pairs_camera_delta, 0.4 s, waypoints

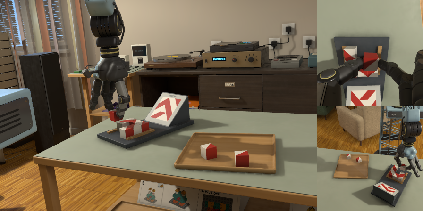R -141 14 1132, 7 96 27, -62 -17 77, 28, tips 0 -26 176, 30 107 171, 0 25 178, -30 109 170. Camera 380, -9 -97 -25

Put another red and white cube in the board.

position x=-10 y=+11 z=+5 rotation rx=+0.0 ry=-2.6 rz=+0.0 grip=-14 thumb thumb_x=+0 thumb_y=+5 thumb_z=-1 index index_x=+0 index_y=+4 index_z=-3 middle middle_x=+0 middle_y=-8 middle_z=-2 ring ring_x=+0 ring_y=+2 ring_z=-2
